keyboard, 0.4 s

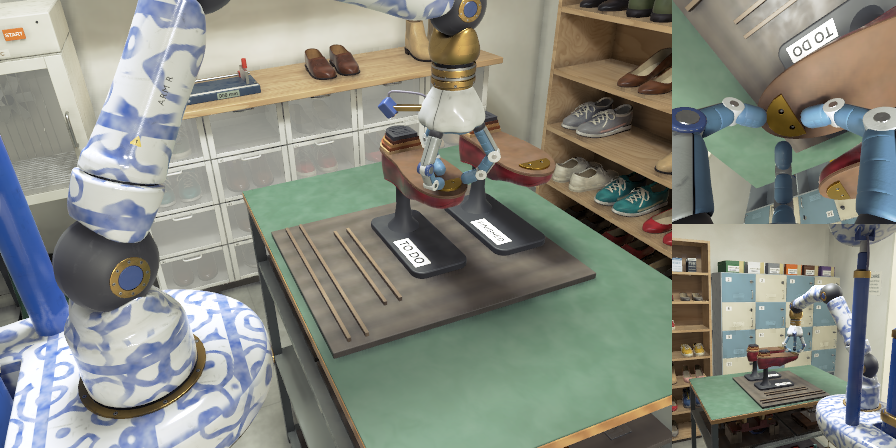R 142 374 753, -1 100 2, 66 -1 75, 36, tips 0 -26 132, 23 13 132, -23 13 133. Base. Camera 566, -4 50 86, 100 7 0

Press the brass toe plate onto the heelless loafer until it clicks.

> x16 thumb 0 6 0 index -8 -5 0 middle 8 -4 0
